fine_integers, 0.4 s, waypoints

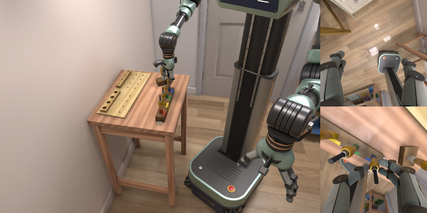R 176 -349 110, -2 -3 -100, -43 -90 4, 21, tips 0 -19 145, 12 21 146, -12 19 146. L 524 335 253, 0 0 -100, 0 -100 0, 126, tips 0 75 145, 12 -74 147, -12 -74 147. Base. Camera 972 410 850, -52 -56 -65, -69 72 -6
17637,-34922,11021,30304,-6830,-162,2102,0,-1853,14509,1151,2066,14617,-1151,1852,14624,52404,33460,25301,31410,-1,-34,12610,0,7515,14544,1152,-7409,14653,-1151,-7409,14653,0,0,0

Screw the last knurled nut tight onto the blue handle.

17448,-35131,11081,30135,7615,150,2358,0,-2022,14509,1151,2024,14611,-1151,1994,14627,52394,33465,25305,31407,-2,-17,12610,0,7516,14544,1152,-7410,14652,-1152,-7410,14652,0,-8,-3
